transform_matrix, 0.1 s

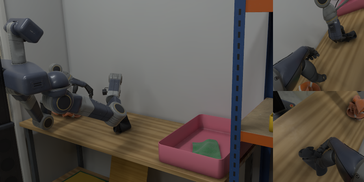R 528 -34 861, 14 -46 -88, -24 84 -48, 7, tips 17 30 125, 22 53 126, 6 52 125, -12 46 121, -28 87 110. L 466 187 963, 12 -6 -99, -90 41 -14, 70, tips 15 -4 124, 21 -89 125, 4 -89 125, -13 -90 122, -28 -91 108. Base. Camera -558 -1392 1522, 65 71 -28, 73 -69 -5
right matrix: -0.961 -0.243 0.135 0.528 -0.278 0.841 -0.464 -0.034 -0.001 -0.483 -0.876 0.861; gripper: 0.007; thumb: 0.017 0.030 0.125; index: 0.022 0.053 0.126; middle: 0.006 0.052 0.125; ring: -0.012 0.046 0.121; little: -0.028 0.087 0.110
left matrix: -0.418 -0.900 0.125 0.466 -0.908 0.414 -0.058 0.187 0.001 -0.138 -0.990 0.963; gripper: 0.070; thumb: 0.015 -0.004 0.124; index: 0.021 -0.089 0.125; middle: 0.004 -0.089 0.125; ring: -0.013 -0.090 0.122; little: -0.028 -0.091 0.108
base: 0.000 0.000 0.000

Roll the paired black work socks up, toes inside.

right matrix: -0.958 -0.226 0.174 0.523 -0.285 0.762 -0.582 -0.019 -0.002 -0.607 -0.795 0.845; gripper: 0.000; thumb: 0.020 0.072 0.105; index: 0.019 0.029 0.115; middle: 0.005 0.042 0.120; ring: -0.012 0.044 0.120; little: -0.027 0.089 0.110
left matrix: -0.418 -0.900 0.125 0.466 -0.908 0.414 -0.058 0.187 0.001 -0.137 -0.991 0.963; index: 0.021 -0.090 0.125; middle: 0.004 -0.090 0.125
